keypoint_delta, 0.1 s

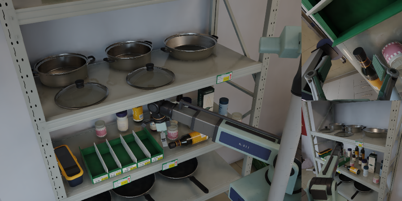R 32 982 1243, 18 98 0, 4 0 100, 87. Base. Camera 1075, -2 51 86, 100 5 0

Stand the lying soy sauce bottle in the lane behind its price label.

R545497516547494514506494512
